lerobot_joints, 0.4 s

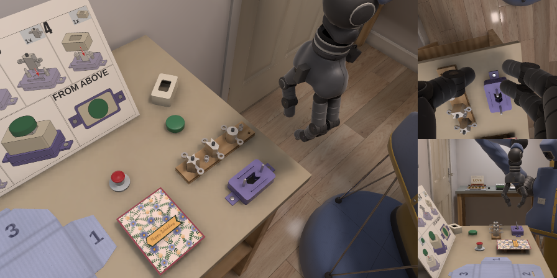R joints 143 24 -108 125 -65 40 76, 531 -7 132, 2 2 -100, -44 90 0, 34, tips 0 -28 177, 15 29 178, -15 29 178. Torso joints 375. Base. Camera 745 438 665, -5 -59 -81, -100 0 6
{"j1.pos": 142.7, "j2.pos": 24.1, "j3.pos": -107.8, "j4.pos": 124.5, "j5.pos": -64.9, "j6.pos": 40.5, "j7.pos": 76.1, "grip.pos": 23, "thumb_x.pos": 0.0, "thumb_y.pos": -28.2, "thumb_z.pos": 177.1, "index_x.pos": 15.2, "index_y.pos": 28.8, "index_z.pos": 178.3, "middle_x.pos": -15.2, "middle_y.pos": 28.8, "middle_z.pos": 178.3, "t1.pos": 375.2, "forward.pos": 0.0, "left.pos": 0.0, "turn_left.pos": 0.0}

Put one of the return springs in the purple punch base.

{"j1.pos": 142.2, "j2.pos": 25.5, "j3.pos": -112.3, "j4.pos": 122.6, "j5.pos": -63.7, "j6.pos": 38.0, "j7.pos": 52.1, "grip.pos": 10, "thumb_x.pos": 0.0, "thumb_y.pos": -17.6, "thumb_z.pos": 176.1, "index_x.pos": 15.2, "index_y.pos": 19.7, "index_z.pos": 177.4, "middle_x.pos": -15.2, "middle_y.pos": 19.7, "middle_z.pos": 177.4, "t1.pos": 374.8, "forward.pos": 0.0, "left.pos": 0.0, "turn_left.pos": 0.0}
